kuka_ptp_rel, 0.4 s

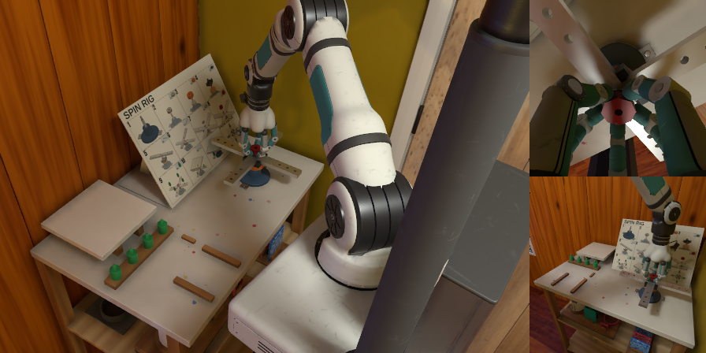R joints 36 54 81 0 44 134, 565 -361 106, 0 0 -100, -98 -17 0, 28, tips 0 -21 146, 21 -7 146, 13 18 146, -13 18 146, -20 -6 146. Torso joints 781. Base. Camera -114 534 952, 44 -62 -65, -78 -62 7

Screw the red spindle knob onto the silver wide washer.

PTP_REL {A1 -0.01, A2 0.04, A3 -0.08, A4 0.25, A5 -0.01, A6 27.94}
GRIP(13.0)
